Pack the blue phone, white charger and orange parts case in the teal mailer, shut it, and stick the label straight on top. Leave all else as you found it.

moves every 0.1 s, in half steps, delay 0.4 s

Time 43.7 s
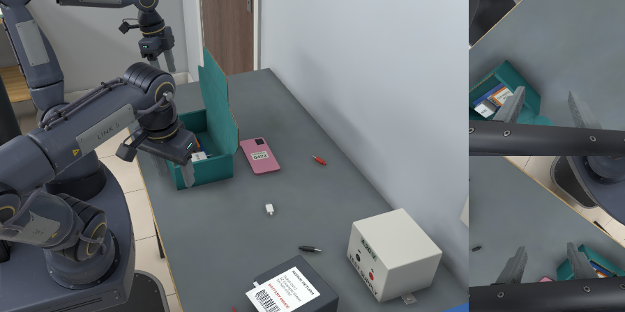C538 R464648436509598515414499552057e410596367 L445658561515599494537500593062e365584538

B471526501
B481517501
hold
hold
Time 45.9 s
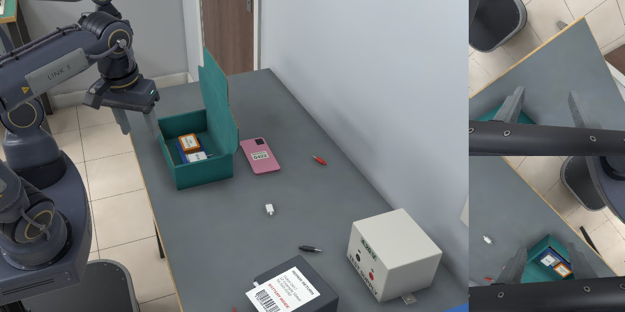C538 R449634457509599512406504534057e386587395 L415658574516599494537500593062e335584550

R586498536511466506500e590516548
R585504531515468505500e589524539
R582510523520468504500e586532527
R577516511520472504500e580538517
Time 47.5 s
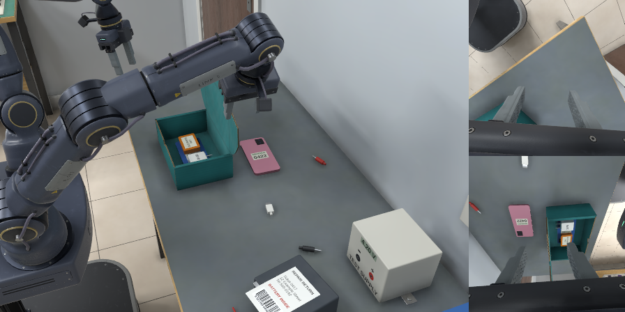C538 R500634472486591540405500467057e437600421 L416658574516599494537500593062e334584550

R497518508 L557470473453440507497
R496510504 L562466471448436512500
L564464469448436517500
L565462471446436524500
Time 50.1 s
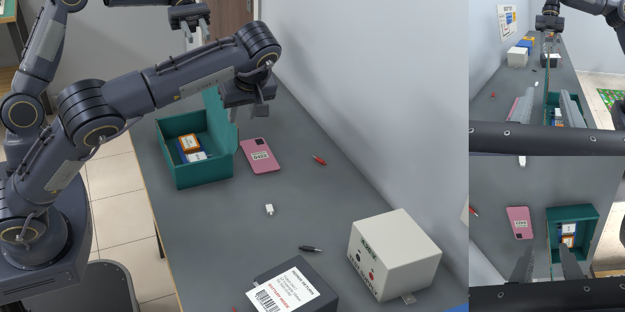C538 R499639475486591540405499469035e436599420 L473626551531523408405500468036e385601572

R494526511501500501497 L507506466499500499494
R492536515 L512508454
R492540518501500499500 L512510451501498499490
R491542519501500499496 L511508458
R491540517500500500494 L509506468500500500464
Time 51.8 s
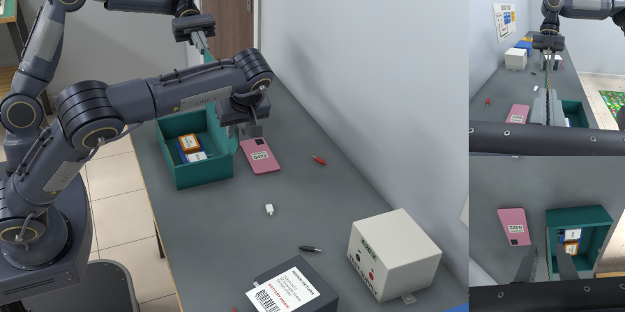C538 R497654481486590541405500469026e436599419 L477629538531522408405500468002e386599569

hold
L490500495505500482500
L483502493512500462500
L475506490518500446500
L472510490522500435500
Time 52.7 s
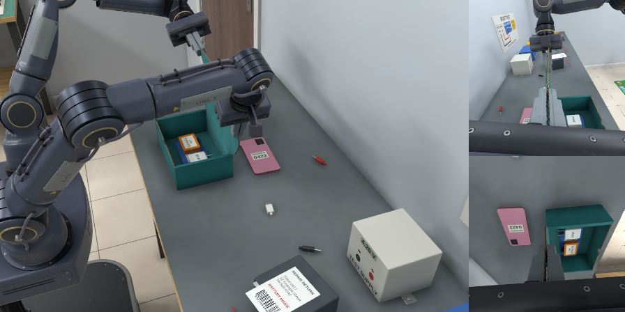C538 R497655482486590541405500468002e436599419 L474629537537521410409527469002e380596569

L485530495527500425500
L488532495527500425500
L494532497527500425500
L499532499528500424500
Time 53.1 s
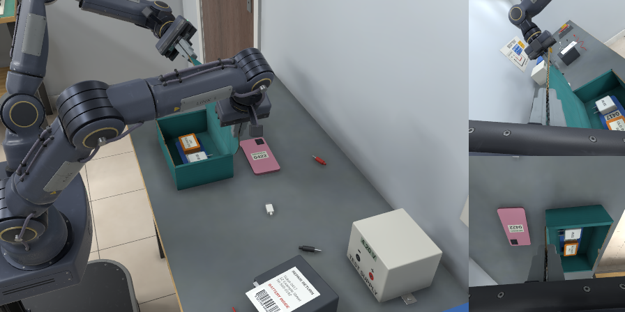C538 R497655482486590541405500468002e436599419 L469633535548514413439576478002e370593569

L503532500528500424500
L507532502527498422500
L511528503527498422500
L515524505525498426500
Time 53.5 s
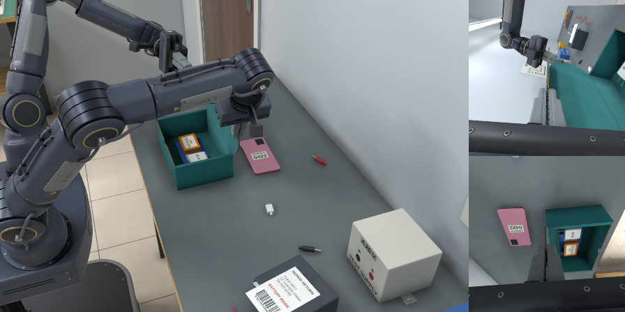C538 R497655481486590541405500469002e436599419 L466640534552501415492600496002e370596574

R497500500 L515520505522498435500
L511512503517498453500
L501502499507498481500
L493492495497498511500
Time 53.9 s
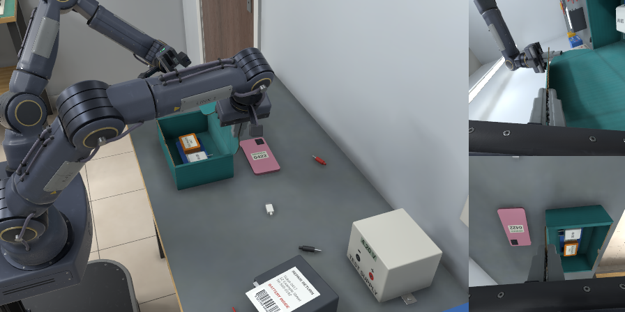C538 R497654481486590540405500469002e436599419 L468647535549489414547587515002e377605581

L486482494485498540500
L483474493479500560500
L486470494475500568500
L488472495477500567500
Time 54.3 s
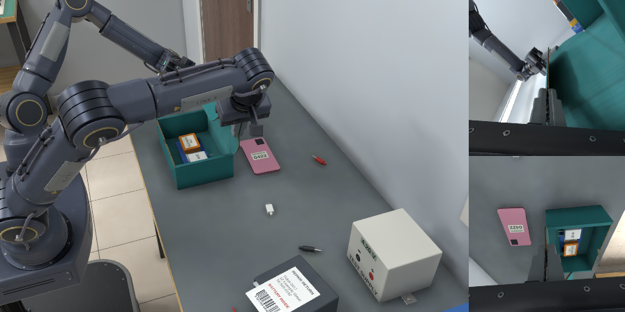C538 R497655482486590540405500468002e436599419 L470651536545483412573564524002e383611585

L490474495480500556500
L493480498485500540514
L496488498492500524500
hold
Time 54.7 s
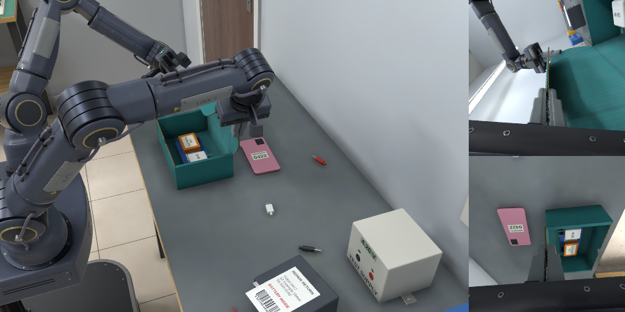C538 R497654482486590541405499469002e436599419 L467646535550491414540591514002e376603580

hold
L499500501
L489500512503500497500
L482500527507500496500
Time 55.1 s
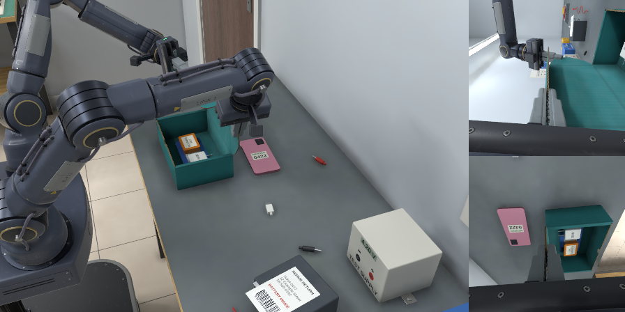C538 R497655482486590540405499468002e436599419 L466642535553498415508600503007e371598575

L474498540522504491500
L474494543539508484500
L478490541557514473500
L484488542571522468507
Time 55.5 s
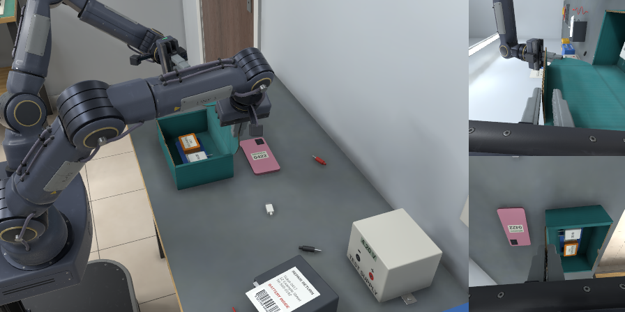C538 R497655482486590540405499468002e436599420 L465642536553499415508600503016e371598575

L492490542575530467500
L504490540577534466514
L514496536575540467500
L522502531574548471518
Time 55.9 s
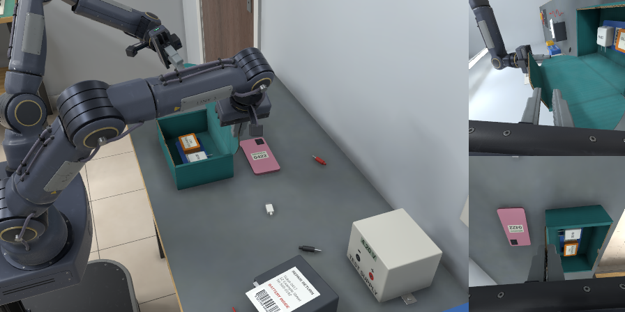C538 R497655482486590540405499468002e436599419 L460641545548516414522593530016e366595573

L530512524571554474500
L533520516566558478500
L532526509560558483500
L527532500550550487496
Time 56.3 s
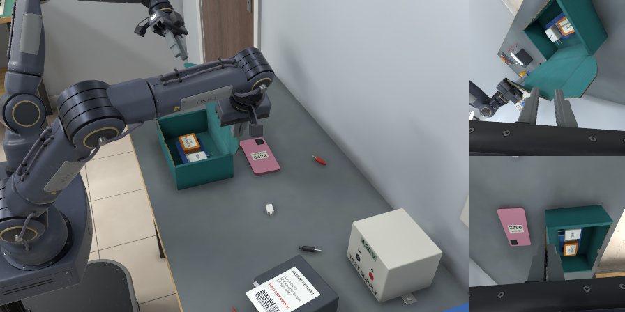C538 R497655482486590540405499468002e436599419 L461639554536554424555554564028e368593570

L516538491534536493500
L511542485521522497492
L507540483510510499500e515502489
L504530486501502499466e507500493
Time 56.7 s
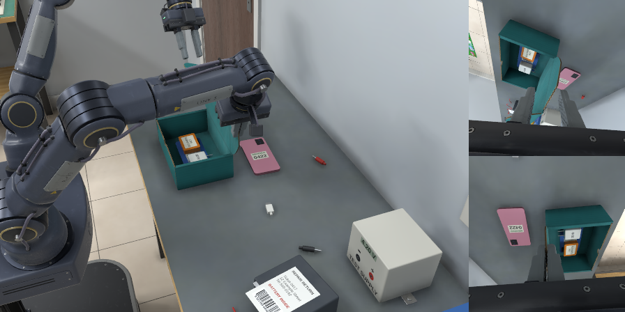C538 R497655482486590540405499468002e436599420 L468644558519583447586511549034e381597569

L500514492
L497504497500500500500
hold
hold
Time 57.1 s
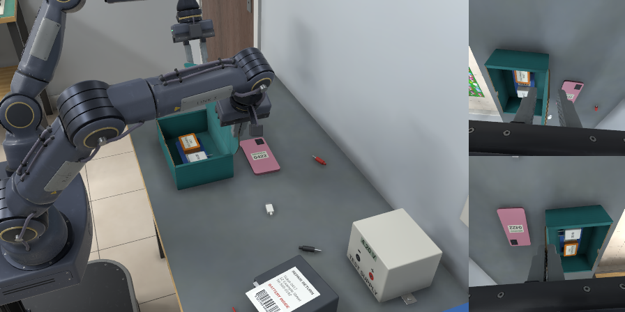C538 R497655482486590540405499468002e436599419 L471653556513591460595501532026e386598566

hold
R493500498500516500500 L492500497500486500500
R485500498501532499500 L486500494501470499500
R477500499500546497500 L481500488500454497500
R475500499501554499500 L478500485501444499500
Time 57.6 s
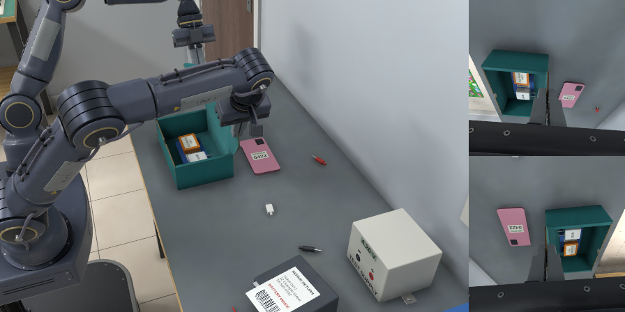C538 R497655482486590540405499468002e436599419 L472655555514590460595500532002e386598566

R472500501501560499500 L477500480499440499500
R470500506501564499500 L479502476499436499500
R470500508501564499500 L480502475500436497500
R471500513501564499500 L484502474499438499500
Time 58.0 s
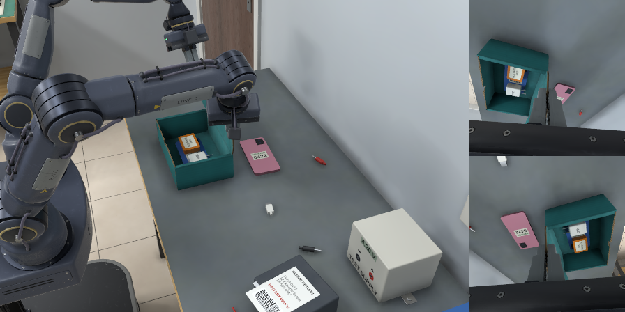C538 R493655481499590543400501495002e429594416 L469655554525590465583499556002e379593564

R474500516501564501500 L487502471499438499500
R476500519501562501500 L490500471499436501500
R478500520501562501500 L494500470497438500500
R479500522501562501500 L497502470497438500500
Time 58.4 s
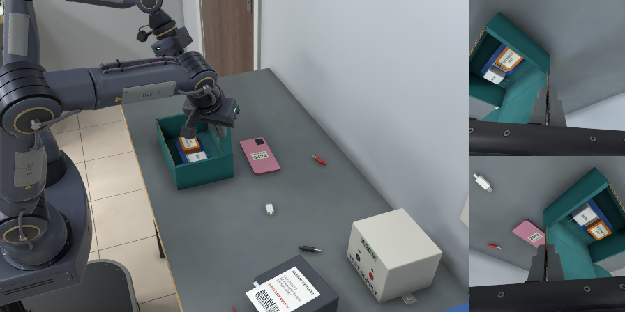C538 R487655482521589540409502542002e415587413 L464655549541589481547498588002e365586558

R480502523503558500500 L499502472497440497500
R481504520504552496500 L498504474499446493500
R480508513508538488500 L491510478501460486500
R476514506511526479500 L485516484505474476500
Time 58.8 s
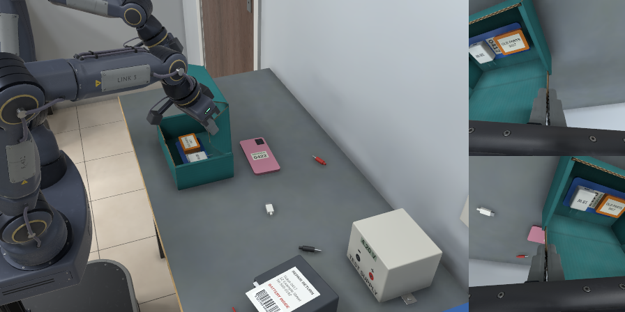C538 R482655486537589527440501580002e408584415 L463655543546589501500499600002e360584553

R475520499511512471500 L479520489509488471500
R475524493512504465500 L476526492512494465500
R475528493512502465500 L476528492513498464500
R476530492512502465500 L478530493512500465500
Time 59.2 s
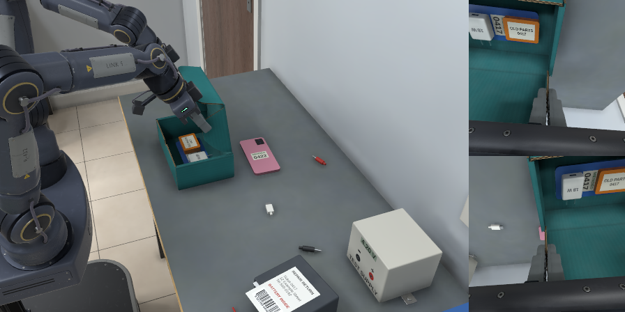C538 R479656489552584516472499596002e405583419 L462656538551584519464500593002e361582548

R478530490510500467500 L478530493512500465500
R481532493512500465500 L481532493512498465500
R485528495511502471500 L486528494510498469500
R489520497508502479500 L490520495507500478500
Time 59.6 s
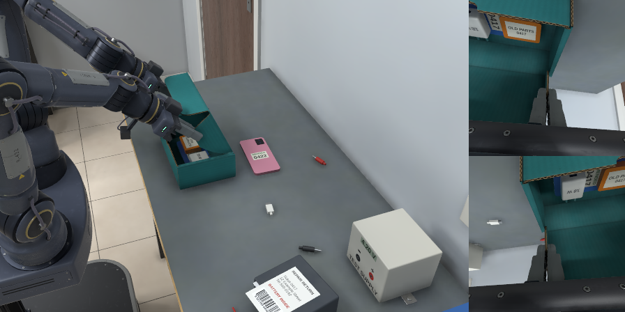C538 R474662488573565521475497597002e400582417 L457662536571565527462503592002e355582547

R492512500505500488500 L493510495505500488500
L494504497
hold
hold
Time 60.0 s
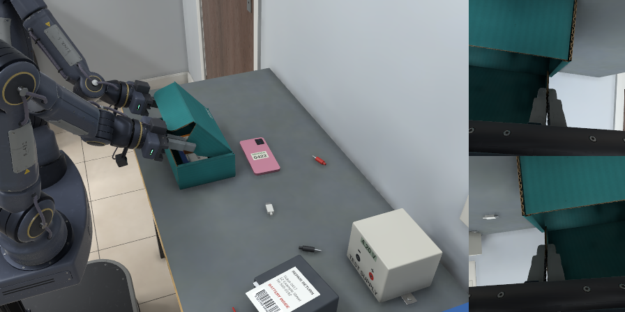C538 R470668487587543526473495596002e403582423 L454668535585543532463505593002e362581542

hold
L499498499499500501514
hold
hold
hold
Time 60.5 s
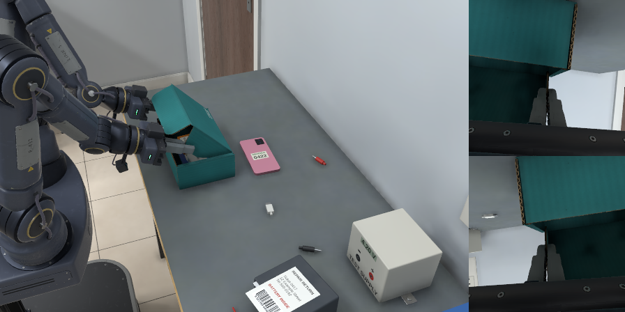C538 R470669487588539527473495596002e405582427 L453669535586539533463505593002e366582540

hold
hold
hold
L488494495
L471488489
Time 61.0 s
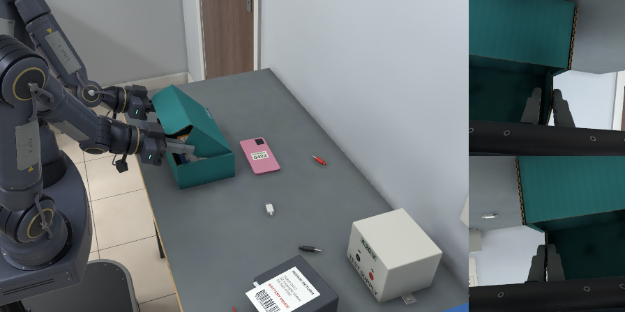C538 R470669487588539527473495596002e405582427 L453669534586539533463505593016e366582540

L456482484503502503500
L446482482507504510500
L442488480510506520500
L440494476513510529500
L444498467514514536500
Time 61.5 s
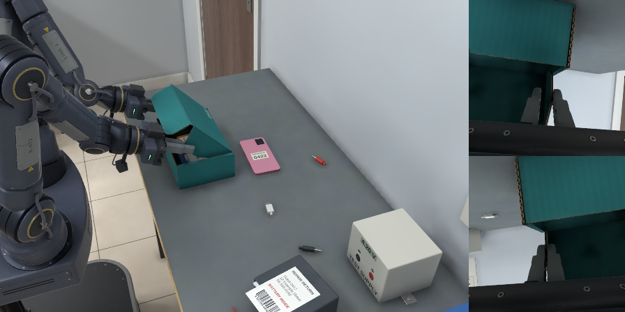C538 R470669487588539527473495596002e405582427 L450668533586539532463505593016e363581541

L447500459516516542508
L454494450516520545500
L465484443513522545522
L476468441512526543500
